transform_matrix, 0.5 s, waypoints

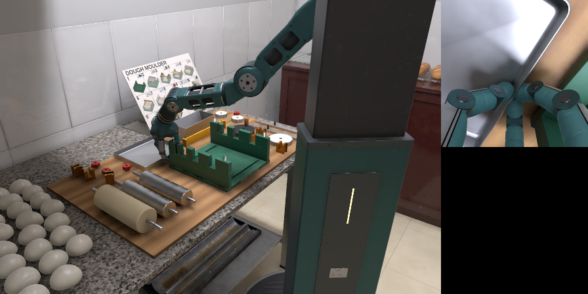R 290 490 31, 0 0 -100, -66 -75 0, 0, tips 0 -10 152, 7 4 150, -7 4 152. Base. Camera -877 320 644, 90 -2 -44, -3 -100 -1
matrix: 0.751 -0.661 0.000 0.290 -0.661 -0.751 0.000 0.490 0.000 0.000 -1.000 0.031; gripper: 0.000; thumb: 0.000 -0.010 0.152; index: 0.007 0.004 0.150; middle: -0.007 0.004 0.152
base: 0.000 0.000 0.000

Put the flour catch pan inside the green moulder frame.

matrix: 0.751 -0.648 0.126 0.286 -0.660 -0.737 0.146 0.489 -0.002 -0.193 -0.981 0.063; gripper: 0.030; thumb: 0.000 0.019 0.132; index: -0.020 -0.012 0.126; middle: 0.023 -0.014 0.125
